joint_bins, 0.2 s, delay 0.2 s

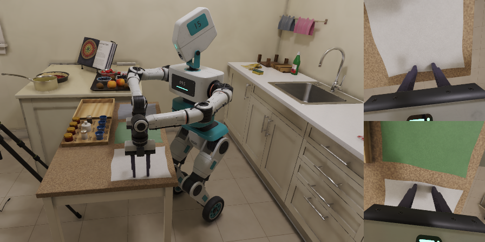R joints 100 -5 -107 63 -72 79 7, 500 62 18, 0 1 -100, -84 54 0, 50. L joints 90 24 -91 45 -89 89 -102, 628 261 18, 0 0 -100, -84 54 0, 50. Torso joints 255. Base. Camera 1140 1050 744, -62 -65 -44, -74 67 4

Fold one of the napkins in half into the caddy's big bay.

127 128 127 128 127 127 128 100 127 127 128 126 128 127 127 99 128 128 128 128
